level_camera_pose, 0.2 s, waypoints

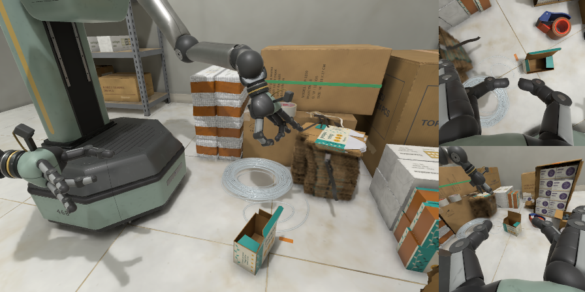R -269 247 402, 100 7 4, 3 6 -100, 71, tips 0 -45 145, 23 101 131, 0 44 147, -23 101 131. L 157 288 572, 32 89 -31, -75 4 -66, 13, tips 0 19 128, 23 -99 132, 0 -12 128, -23 -100 131. Camera 603, -1 46 89, 100 3 0
R433562350600507504503506400071t500500500i500500500m500500500r500500500 L539572393532589469425504434013t500500500i500500500m500500500r500500500

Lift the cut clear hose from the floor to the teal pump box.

R433562350600507504503506400072t500499500i500502498r500502498 L539572393532589469425504434018i500496496m500495502r500498498
